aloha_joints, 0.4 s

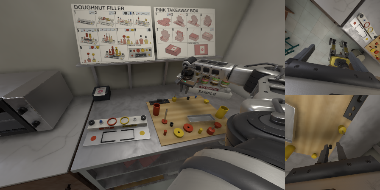R joints 68 88 -73 81 -103 82 74, 372 -618 117, 4 -23 -97, 98 18 0, 25. L joints 160 39 -119 93 -38 107 -131, 330 200 468, 0 0 -100, 0 -100 0, 110. Torso joints 437. Base. Head -38 36. Camera 109 -53 486, 64 -49 -59, -61 -79 0
[2.793, 0.674, -2.085, 1.631, -0.660, 1.873, -2.292, 1.00, 1.194, 1.531, -1.278, 1.420, -1.798, 1.423, 1.300, 0.23, 0.437, 0.000, 0.000, 0.000, -0.655, 0.629]

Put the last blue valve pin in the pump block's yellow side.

[2.793, 0.674, -2.085, 1.631, -0.660, 1.873, -2.292, 1.00, 1.143, 1.550, -1.281, 1.185, -1.793, 1.272, 1.041, 0.23, 0.437, 0.000, 0.000, 0.000, -0.654, 0.628]
